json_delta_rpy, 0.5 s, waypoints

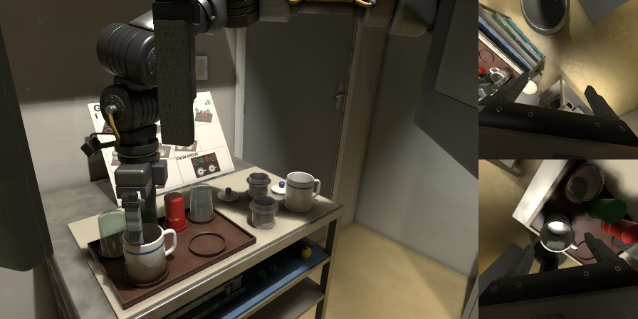R 563 -67 134, 0 0 -100, 29 -96 0, 98. L 372 240 388, 0 0 -100, 0 100 0, 110. Base. Camera 286 361 442, 22 -91 -36, -97 -24 2

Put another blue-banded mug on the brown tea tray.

{"right": {"position": {"x": -47.9, "y": -66.7, "z": 2.4}, "rotation": {"roll": -0.1, "pitch": 0.0, "yaw": -29.9}}, "left": {"position": {"x": 0.3, "y": -0.2, "z": 0.0}}}
